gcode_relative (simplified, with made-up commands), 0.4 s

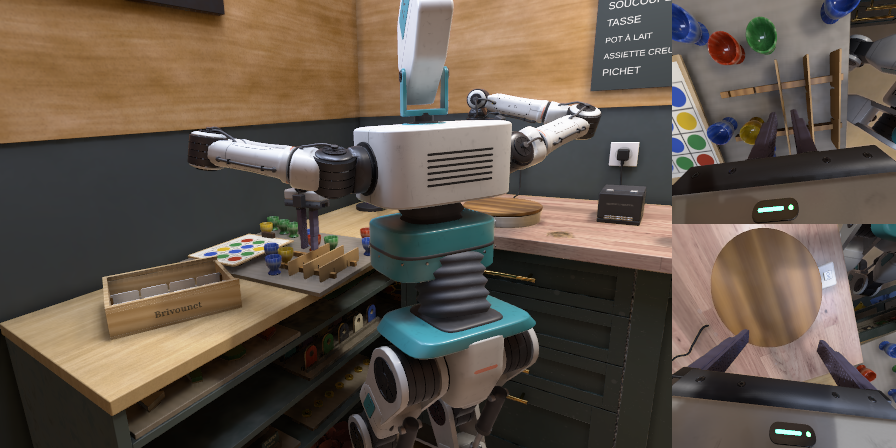R 338 -384 213, 0 0 -100, 0 100 0, 128. L 376 194 77, 0 0 -100, -84 -55 0, 26. Base. Camera -813 595 457, 90 -37 -25, -39 -92 -5

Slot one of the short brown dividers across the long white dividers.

T2 G91 G1 X-0.5 Y1.5 Z-23.9
